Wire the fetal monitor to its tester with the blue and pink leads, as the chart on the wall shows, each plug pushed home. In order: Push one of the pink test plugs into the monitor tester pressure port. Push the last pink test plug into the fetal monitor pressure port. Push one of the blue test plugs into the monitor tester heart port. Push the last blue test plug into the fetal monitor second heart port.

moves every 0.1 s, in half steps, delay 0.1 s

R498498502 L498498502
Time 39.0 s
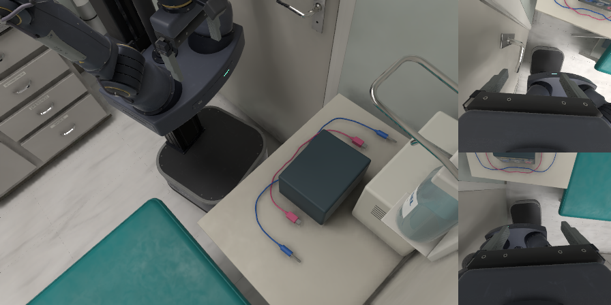C560 R467623368500600500440500420110e391581378 L517638444500600500440500420110e473581509

B501496495
B505485484
B509470468
R496502491 B513456453
B515447441
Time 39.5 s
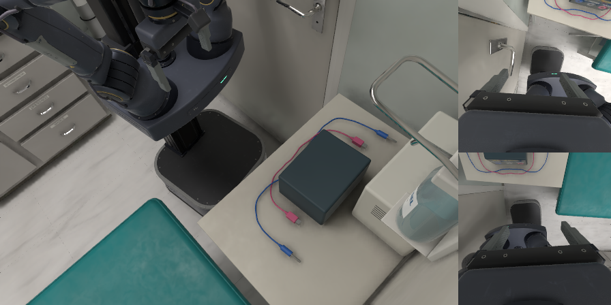C560 R460623359500600500436499423110e386581373 L514638431500600500435500424110e474581501

B515442437
B515442436
B514445441
B513455451
B510467464
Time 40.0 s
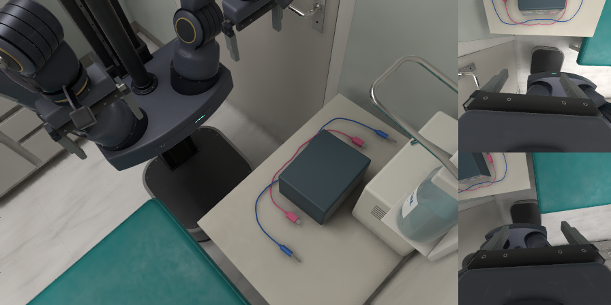C560 R423623323500600500420500440110e353581354 L492637381500600500420500441110e469581457

B505483480
hold
hold
L502500502
hold
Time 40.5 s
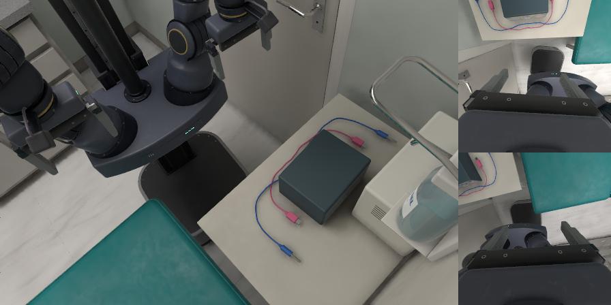C560 R418623320500600500418500443110e349581353 L489637376500600500418500443110e468581451

hold
hold
hold
R526524503496498497460 L520518504496498497460
R554552505493496494460 L542540506493496494460
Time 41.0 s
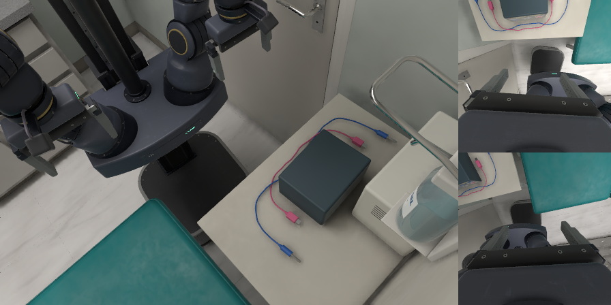C560 R418623319500600500418500443110e349581352 L489638375500600500418500443110e468581451

R575570505491496494460 L560556508491496494460
R578574506489496492500 L566560507489496494500
R581576504489494492460 L570562508489494492460
R578574506489494492460 L568560508489494492460
R580576506490494490461 L568562508489494492465
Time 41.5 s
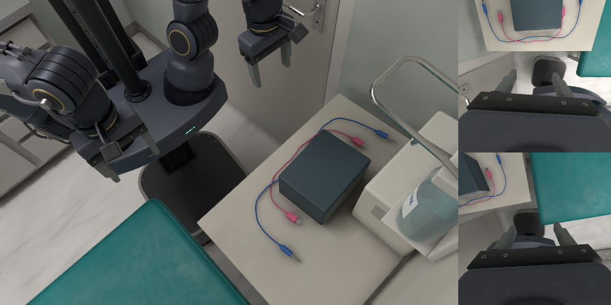C560 R439644320506599491421499439065e360580346 L507654377506599491420500439060e467580450

R582576506490494490500 L567564510489494492500
R580576506490494490500 L567562510490494490500
R581574504490496490500 L568560508490494490500
R579574504490496490500 L568560508490496490500
R581576504488494489500 L568562508489496492500
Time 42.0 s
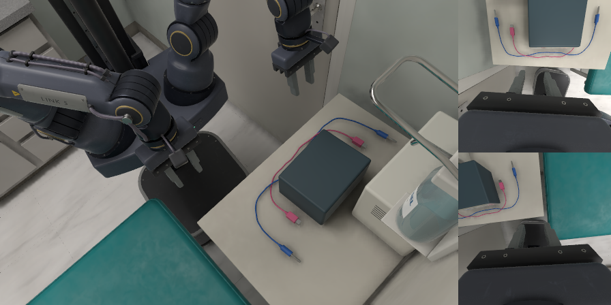C560 R458662321513598484423500436040e374582341 L523669378513598484423500436040e472581447

R582576506488494489500 L567562510489494492500
R580574506490494490500 L567560510490494490500
R578574506490494490500 L567560510490494490500
R579574504490494490500 L568560508490494490500
R581574504490496490500 L568562508490494490500
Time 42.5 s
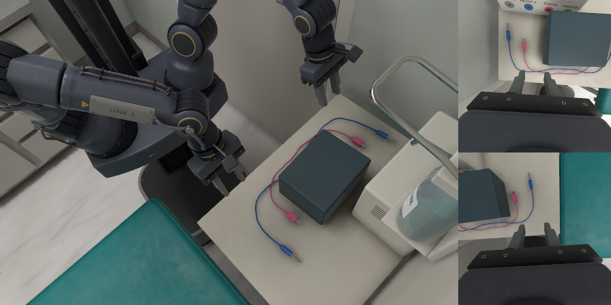C560 R479682322522595476427500432040e395587338 L541686381522595476426500432040e483583441

R579572504490496490500 L564558507490494490500
R576570505492494490500 L560554508492494490500
R565558503491496492500 L550542506493496493500
R537534499495498495500 L528526504
R512510500
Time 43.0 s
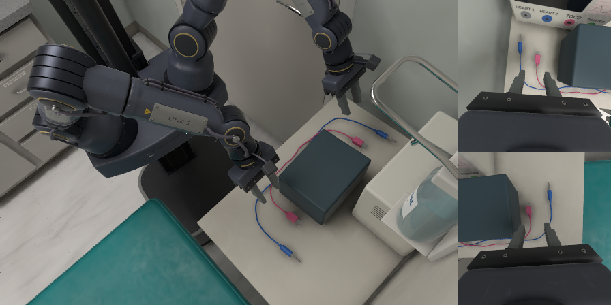C560 R498700324529591470429499429040e417598341 L557700382529591470429500429040e498590437

hold
hold
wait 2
R498498500
R496496499 L496496501
hold
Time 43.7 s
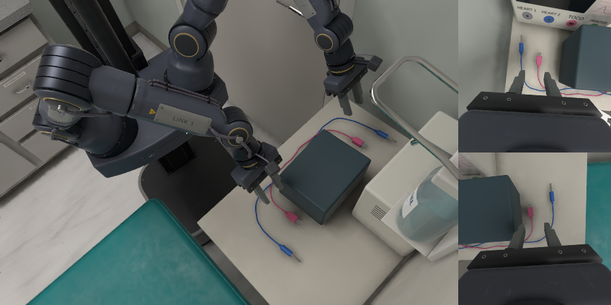C560 R499700324529591470429500429040e419599341 L557700382529591470429500429040e499591437

hold
hold
R508516489
R521532478
R527544469
R529544467
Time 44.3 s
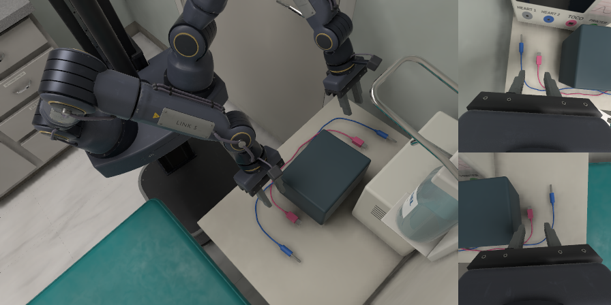C560 R502704321529591470429500429040e423604339 L557700382529591470429500429040e499591437

R529544469
R530542471
R529538479498500498500
R529530489
R524516503
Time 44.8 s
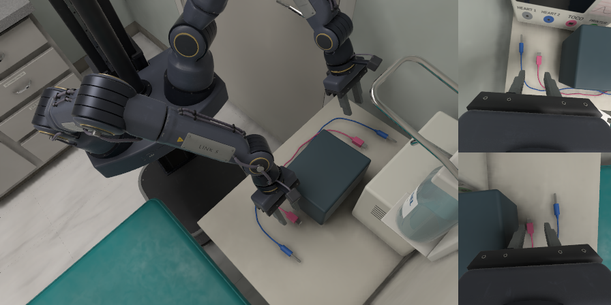C560 R509715314529591470429500429040e430613336 L557700382529591470429500429040e499591437

R518504512
R516498520
R520498522
R530500533
R540500543e523522517
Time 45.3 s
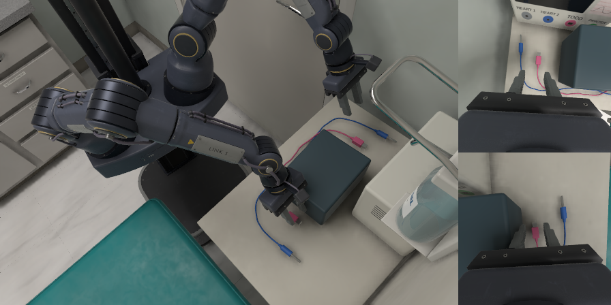C560 R513717315530591470429500429036e433618337 L556700382529591470429500429040e499591437

R545500552
R536498542
R505492517
R473486491500498500500
R447484477500494500500
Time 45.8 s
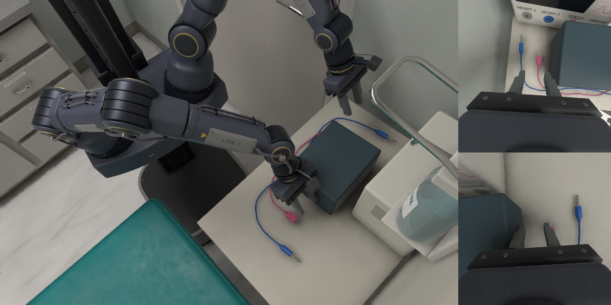C560 R520717321530591470429500429039e437620340 L557700382529591470429500429040e499591437

R440488476500492500500
R458492487
hold
hold
L498498500
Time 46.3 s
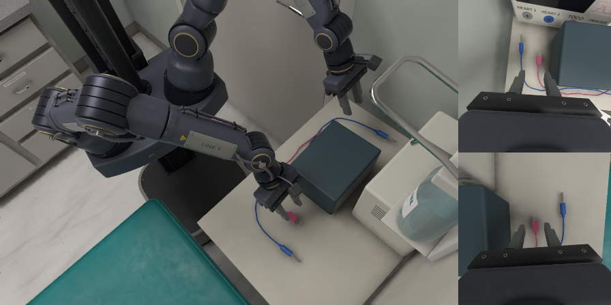C560 R510714317531591472432500426040e430613336 L557700382529591470429500429040e499591437

R498500500 L498500498
R498510500 L507514487
R498524500 L517528477
R498538500 L525538468
R498544500 L527540467498500498500
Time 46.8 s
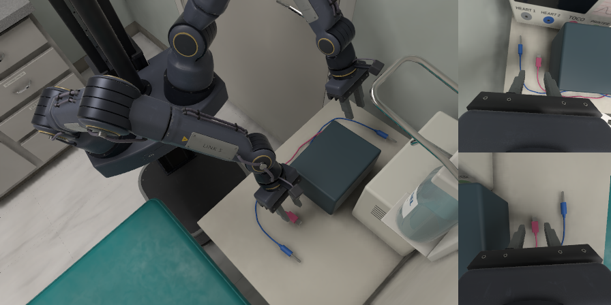C560 R510718317531591472432500427040e432615337 L560704379529591470429500429040e504594433

R498542502498502500500 L527542467498502498500
R498534502 L527542467
R498526502 L525540468
R498520500 L520532471
R496512499 L512520480
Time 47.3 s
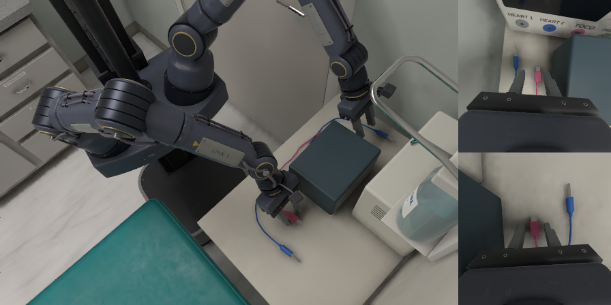C560 R510727317531591471431500427040e435619338 L566714371529591470429500430040e513602426

hold
hold
R498498502500500500460
hold
hold
hold
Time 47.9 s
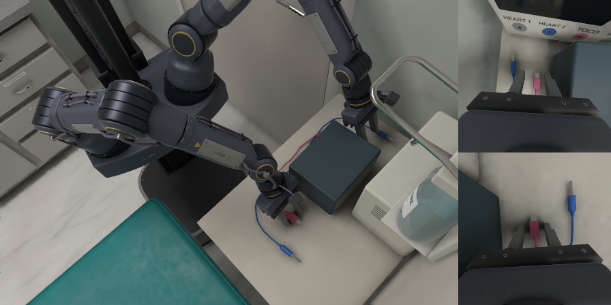C560 R510729317531591471431500427040e436620338 L568717369530591470429500430040e515604423

hold
hold
hold
hold
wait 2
R488480510
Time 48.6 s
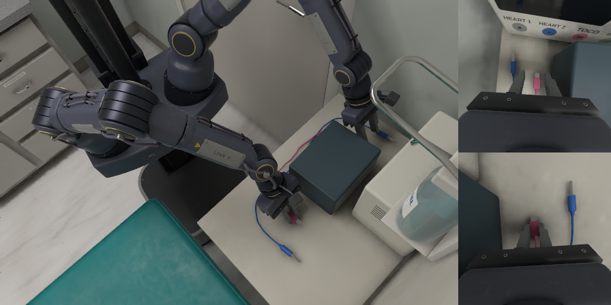C560 R510729317530591471431500427017e436620338 L568717369530591470429500430040e515604423

R475462522
R462452537
R453456550e471446525
R443470560500502500500e474450538
R434488564e481454553
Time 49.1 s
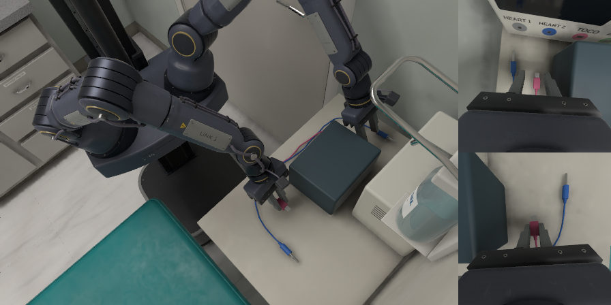C560 R502720325531590471431500427017e431610343 L568717369530591470429500430040e515604423

R429498569
R432500566500502500500
R440504543502506500500
R451510521502506500500 L496498499
R471508504 L491498494
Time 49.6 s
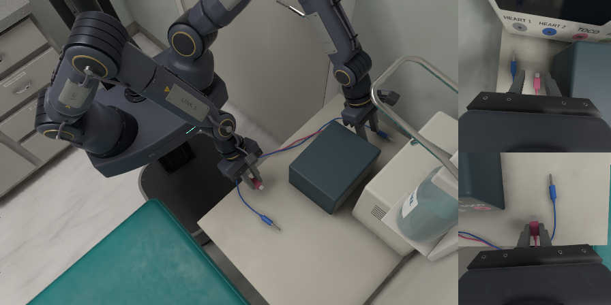C560 R486720340530591470429500429017e427600359 L568717369530591470429500430040e515604423

R487504502500502502500 L486498489
L483496484
R498498500 L481496484
L477498481
L470498476
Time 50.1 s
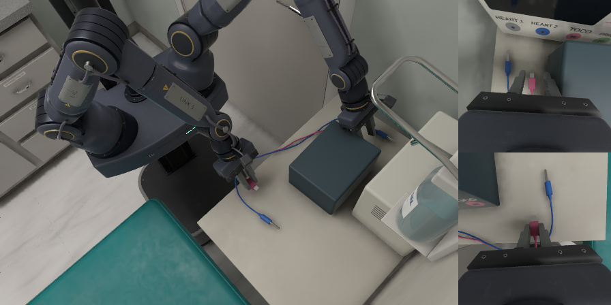C560 R484721340529591470428500430017e427600361 L566717366530590470429500430038e514603420

L458498463
L450498453
L450498453
L455498458
L457498459
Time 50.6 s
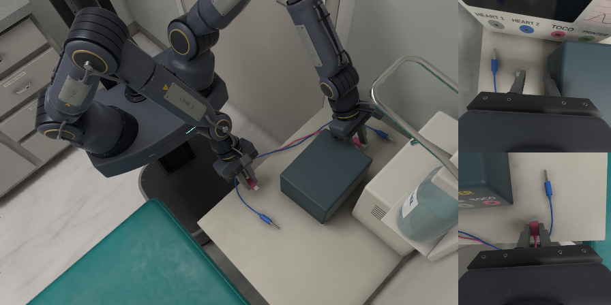C560 R484721340529591470428500430017e427600361 L558717359530590470429500430037e510601413

L455498458
L455498458
L455498458
L456498456
L456498456
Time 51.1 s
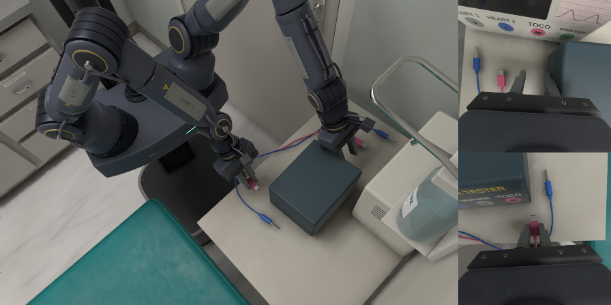C560 R484721340529591470428500430017e427600361 L550717350530590470429500430037e503599402

L455498458
L460498463e481500472
L484492489
L513488519
L538486553
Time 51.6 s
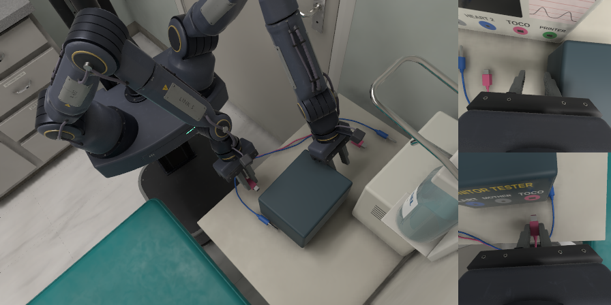C560 R484721340529591470428500430017e427600361 L545716346530590469429500430040e500598398

L552492578500498500500
L557496589500496500500
L554496584500496500500
L547496573
L539494561500498500500
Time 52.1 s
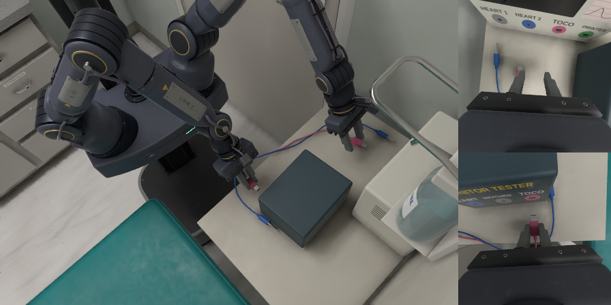C560 R484721340529591470428500430017e427600361 L559715365530591470430500428040e508599416

L520496535
hold
hold
L498498500
hold
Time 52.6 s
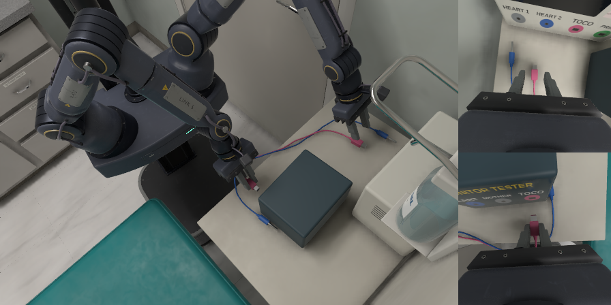C560 R484721340529591470428500430017e427600361 L563715371530591470431500428040e511600424

hold
R498500502
hold
hold
R498498502
hold
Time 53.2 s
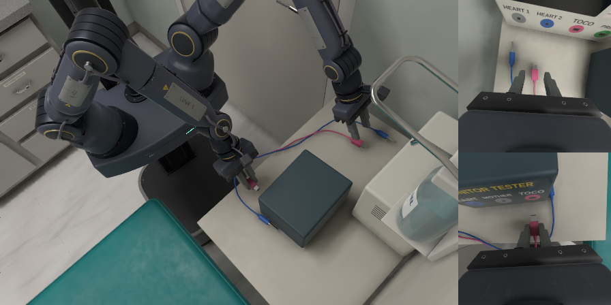C560 R484721340529591470428500430017e427600361 L563715371530591470431500428040e511600424

hold
L496516499500496500500
L496534497500494500500
L495548497500494500500
L496550499500494498500
